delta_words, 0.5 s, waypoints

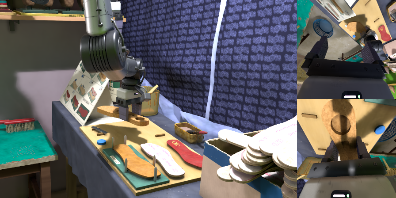R -48 394 1157, 0 100 0, -71 0 -70, 49. L -156 105 1303, 0 100 0, 88 0 -48, 94. Camera 493, 1 27 96, 100 -5 0

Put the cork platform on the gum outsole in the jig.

R right 3 up 2 near 50 ccw 39 close 10 L right 1
